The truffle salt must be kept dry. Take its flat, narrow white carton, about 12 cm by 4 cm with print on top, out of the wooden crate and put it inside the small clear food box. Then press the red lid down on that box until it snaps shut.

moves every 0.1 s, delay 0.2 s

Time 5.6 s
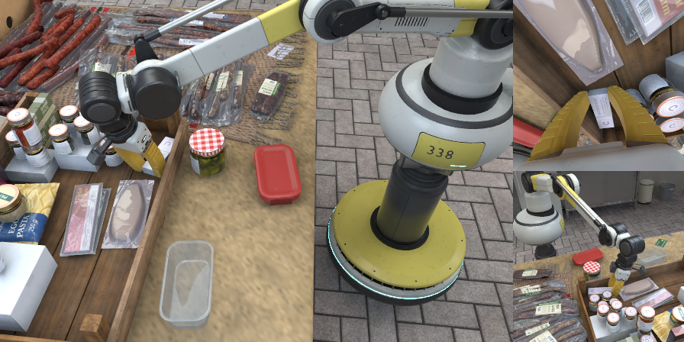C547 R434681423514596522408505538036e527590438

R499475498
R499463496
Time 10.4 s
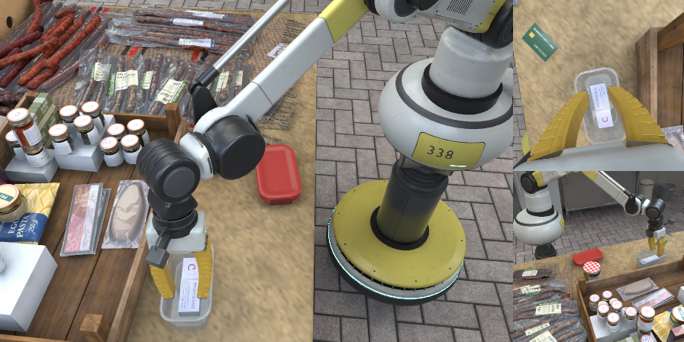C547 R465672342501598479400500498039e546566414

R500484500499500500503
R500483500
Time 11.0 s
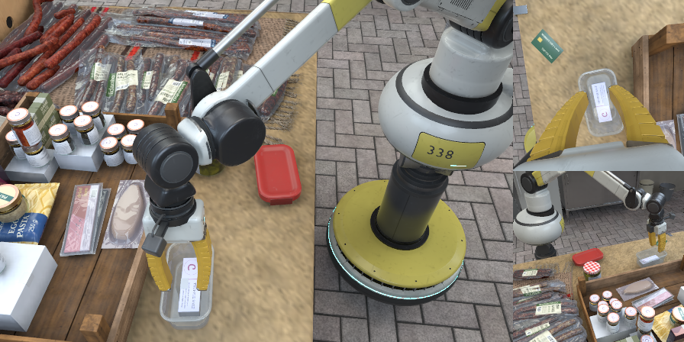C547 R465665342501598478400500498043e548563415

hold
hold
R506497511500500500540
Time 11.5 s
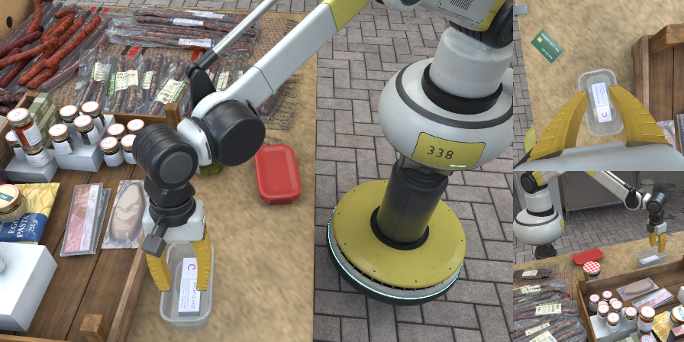C547 R466665343501598479400500498043e548561416

R522497543503499500540
R524499546505499500540
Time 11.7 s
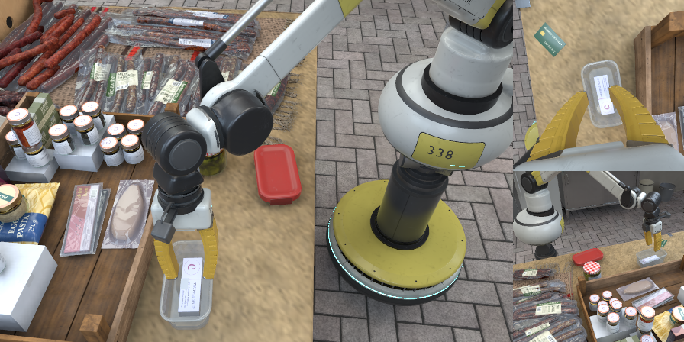C547 R470663351500598479400500497044e551554420

R525499548505498500540
R525500549505498500528
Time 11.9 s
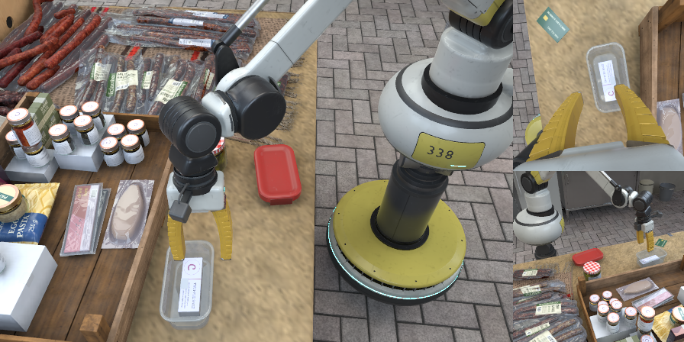C547 R475663360500598481400499497083e554547424

R525500549505498499500
R525500548505498499500
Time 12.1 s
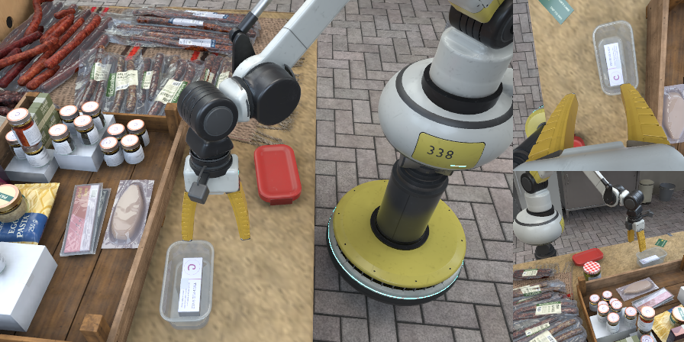C547 R480663371499599484400499495093e557541428

R525500548505499499500
R526500548506499499500
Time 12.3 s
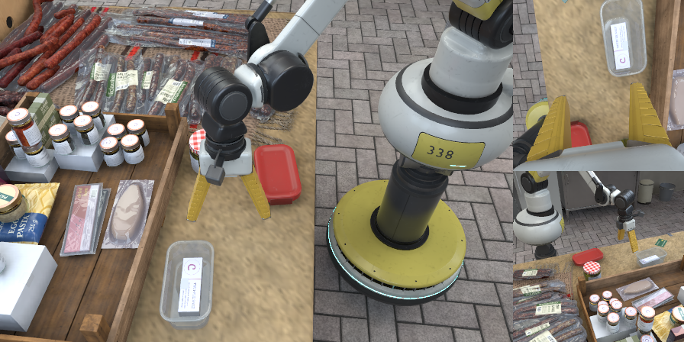C547 R485663381500599487400499494111e560537432

R525500548506498500500
R525500548505498500500
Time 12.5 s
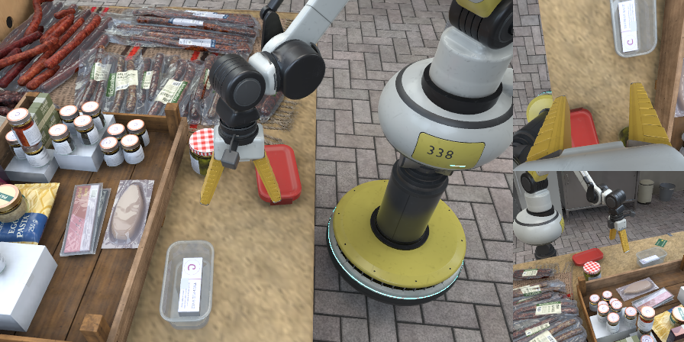C547 R491663391500599490400499494111e563533436

R525501548505499499500
R525503548505499499500
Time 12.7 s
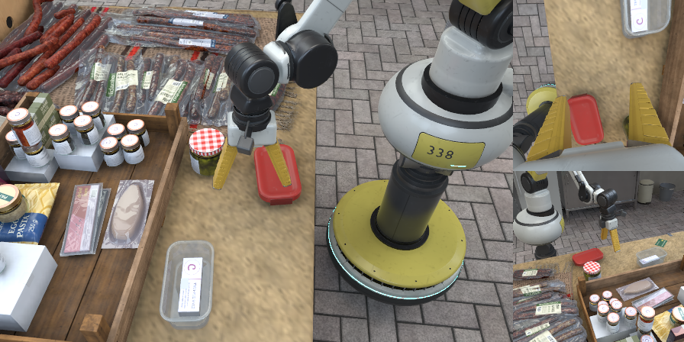C547 R496663401499600493400499492111e566529440

R523507546505498499500
R518518537504499499500
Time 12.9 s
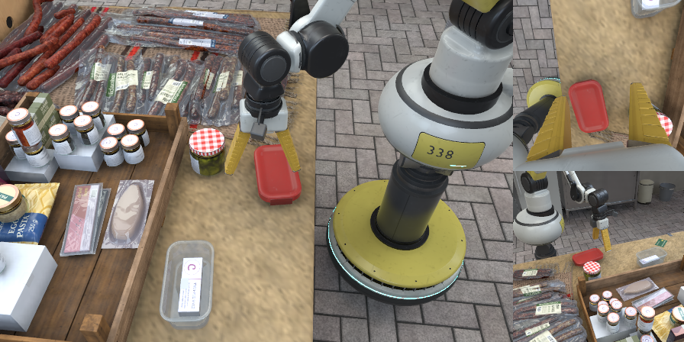C547 R501664412500600496400499491111e568526443

R513529526503499500500
R507529514
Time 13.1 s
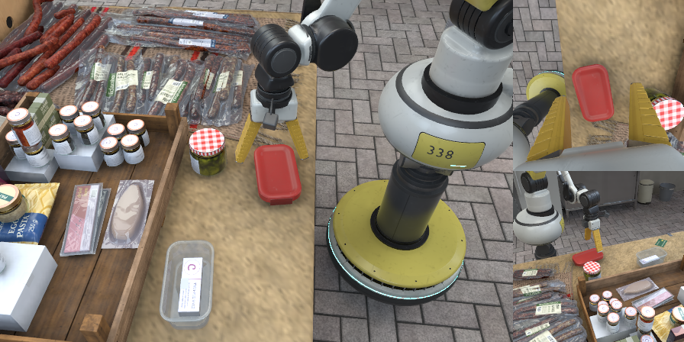C547 R506667420500600498400499490111e568526445

R504522507
R501511502
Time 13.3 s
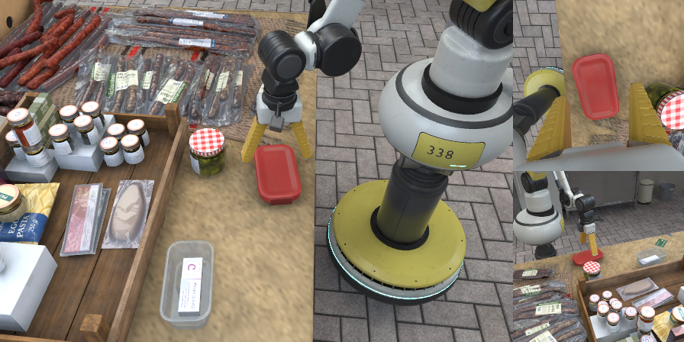C547 R507673423499600499401499490111e564529445

R499504500501500499500
R500500500
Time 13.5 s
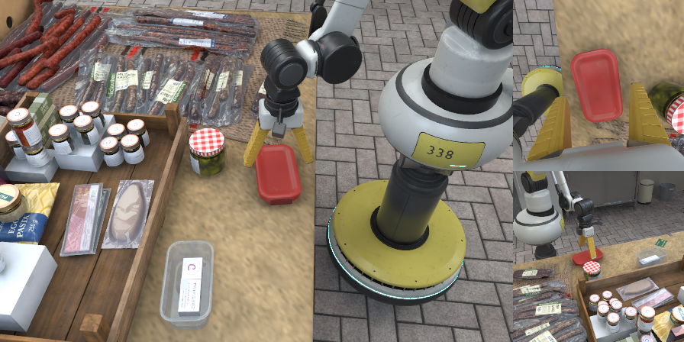C547 R508676424499600499401499490111e562531444

hold
R500501500
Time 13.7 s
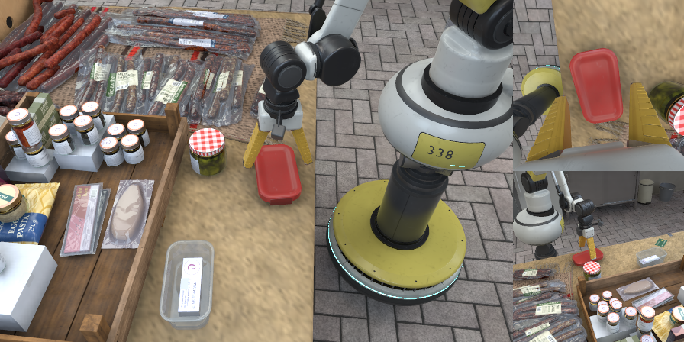C547 R508676424500600500401500490111e561531444

R500506500
R500511500
R499516500
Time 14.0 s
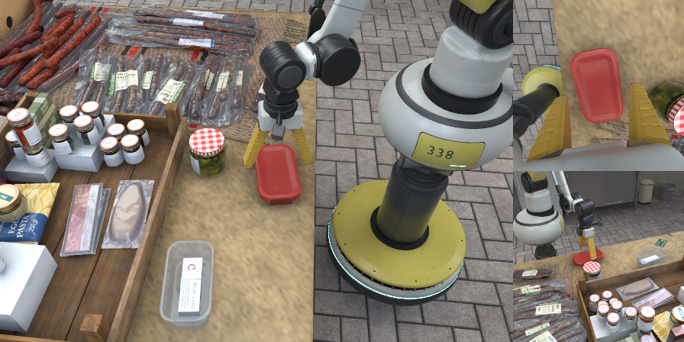C547 R508677424500600500401500490111e561532444

R499518500
R500517500
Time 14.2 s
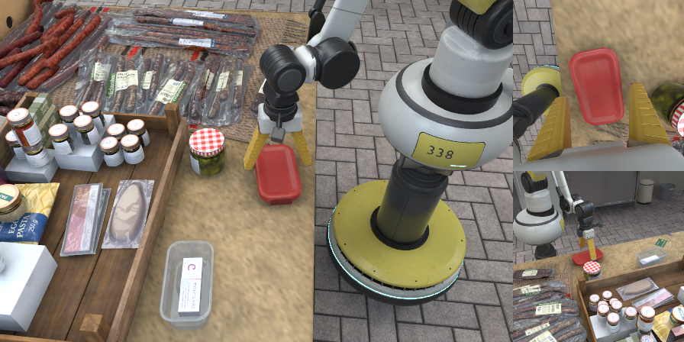C547 R508679424500600500401500490111e558534443

R500513500
R500507500
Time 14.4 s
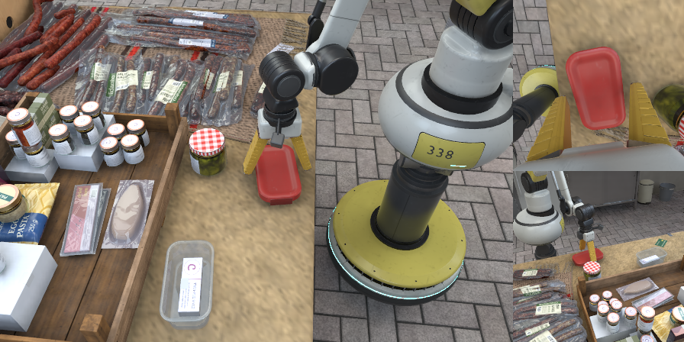C547 R507683424500600500401500490111e555537442

R500502500
hold
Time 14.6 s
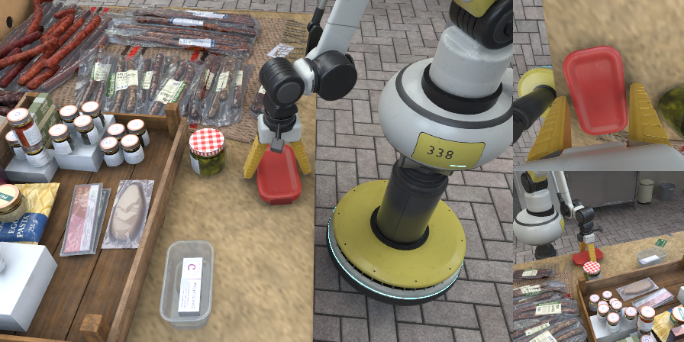C547 R507686424500600500401500490111e554538441

hold
R500500500500500500484
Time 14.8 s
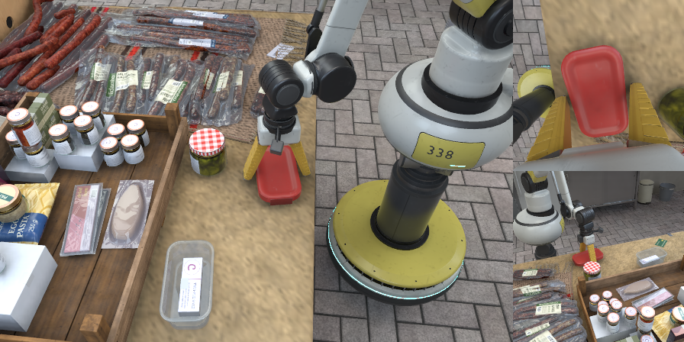C547 R508686424500600500401500490111e554538441

hold
hold
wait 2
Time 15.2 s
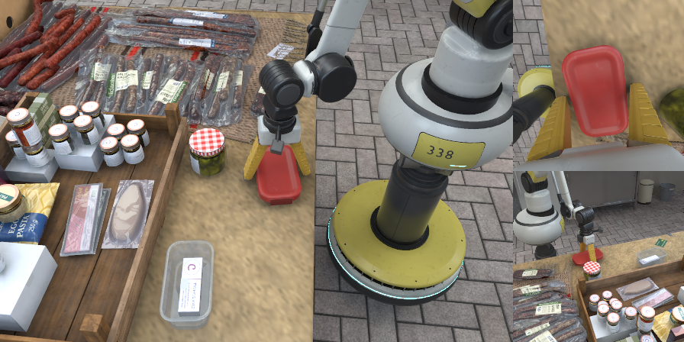C547 R508686424500600500401500490111e554538441

hold
R500499500500500500494
